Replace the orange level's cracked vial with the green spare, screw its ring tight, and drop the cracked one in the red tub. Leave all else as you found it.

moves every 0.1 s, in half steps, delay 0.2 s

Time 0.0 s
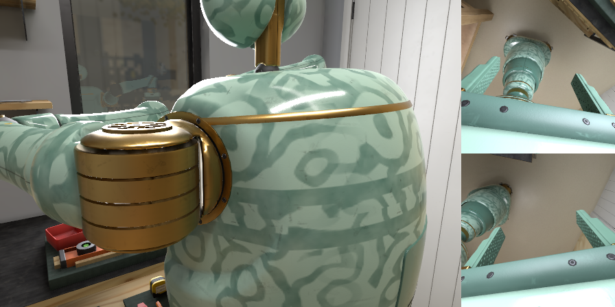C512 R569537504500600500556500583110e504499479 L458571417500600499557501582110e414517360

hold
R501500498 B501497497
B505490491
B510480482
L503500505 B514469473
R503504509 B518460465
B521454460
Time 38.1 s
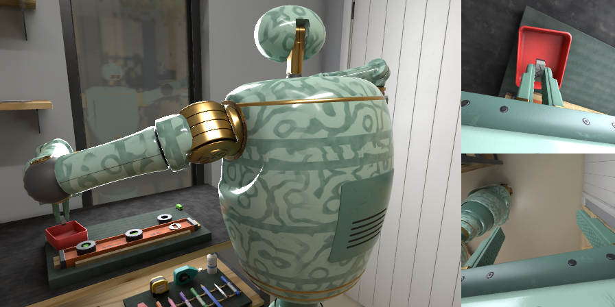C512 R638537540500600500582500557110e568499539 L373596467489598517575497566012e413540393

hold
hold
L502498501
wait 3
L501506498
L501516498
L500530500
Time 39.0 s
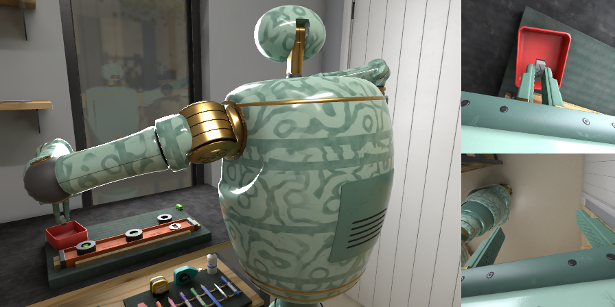C512 R638537540500600500582500557110e568499539 L373596467488598517575497566012e413540394

L500538500
L500544500
L500542500
L502530499
L501518498
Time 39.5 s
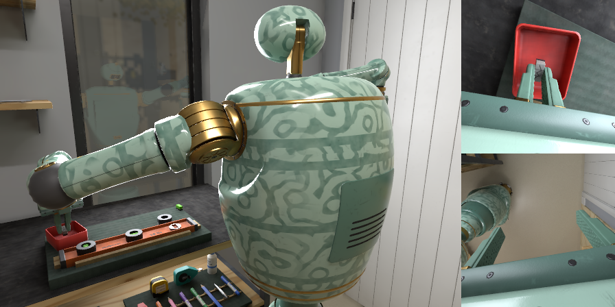C512 R638537540500600500582500557110e568499539 L373606467489598517575497566012e414544395

L500508500
L500504500500498500520
hold
hold
hold
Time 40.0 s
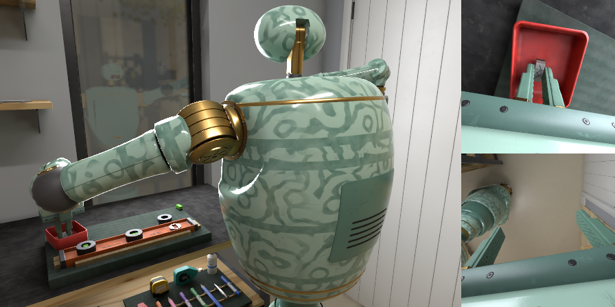C512 R638537540500600500582500557110e568499539 L373610467488598517575497566029e415546395

hold
hold
L501488498
L501474498
L502454501
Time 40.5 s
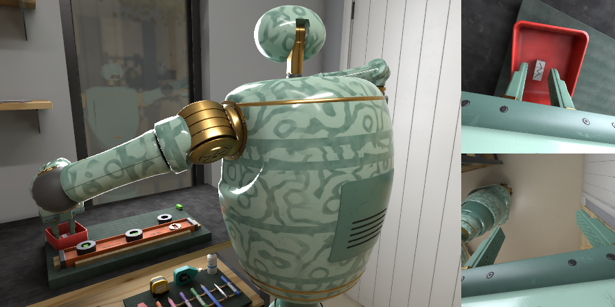C512 R638537540500600500582500557110e568499539 L373610467488598517575497566032e415546395

L507442504
L529454521498500499500
L550472540496500499500
L567488554495500496500
L577496563495500496500
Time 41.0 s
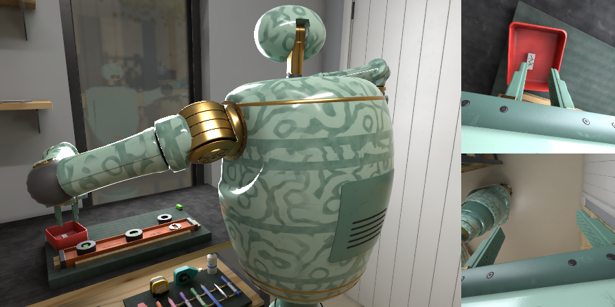C512 R638537540500600500582500557110e568499539 L377599470488598516575498566032e414542395

L581502564495500496500
L583502565495500494500
L581502564495500494500
L581502564495500496500
L581502564495500496500
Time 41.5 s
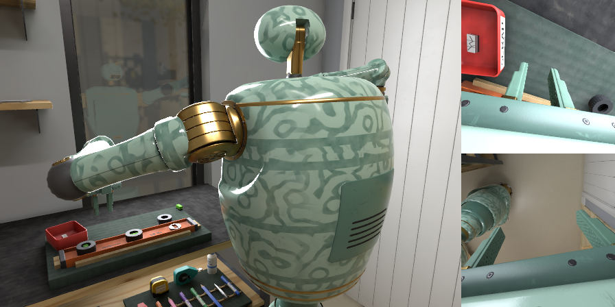C512 R638537540500600500582500557110e568499539 L399598488492599511575499567032e415544408

L581502564495500496500
L583500565497500497500
L581500562497500495500
L580502562495500494500
L581502564495502496500
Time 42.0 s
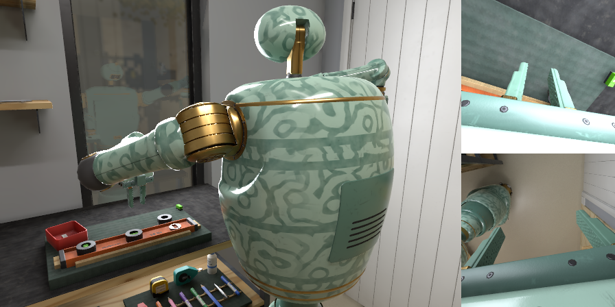C512 R638537540500600500582500557110e568499539 L421599505495600507574500567032e421546427

L583500565495502496500
L581500562495500496500
L574500558497500497500
L564500551499500498500
L546500535499500498500
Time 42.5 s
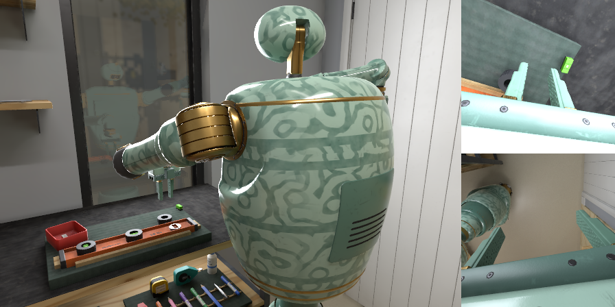C512 R638537540500600500582500557110e568499539 L443599523498600501575501566032e435545448

L528500519
L512500508
hold
L500500500500500500500
hold
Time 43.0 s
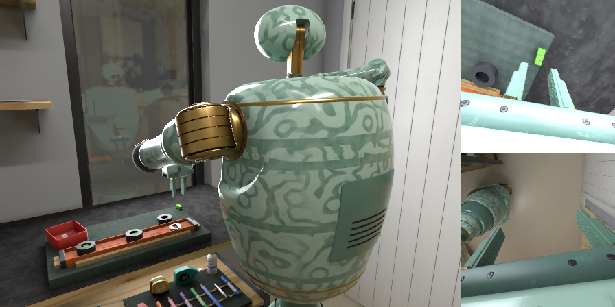C512 R638537540500600500582500557110e568499539 L452600530500600500575500566032e445543458

hold
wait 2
L499498498
L497498497
hold
L500500500
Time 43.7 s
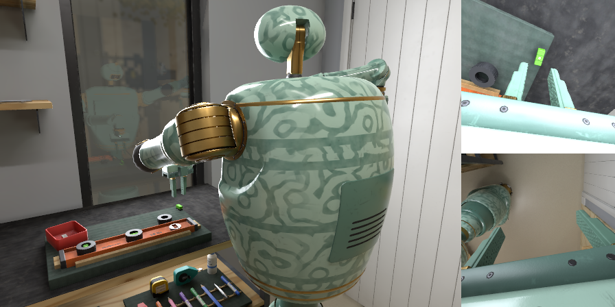C512 R638537540500600500582500557110e568499539 L452600530500600500575500566032e445543458

hold
hold
L500510500
L501522502500502500500
L501534502500504500500
